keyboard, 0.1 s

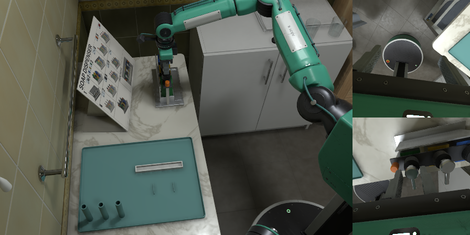R -43 982 1003, 0 100 1, -11 -1 99, 33. L 142 814 174, 0 100 0, -57 0 83, 110. Base. Camera 1175, 0 79 61, 100 0 0

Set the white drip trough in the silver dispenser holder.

R> a5 r3 s16 q3 l1 z9
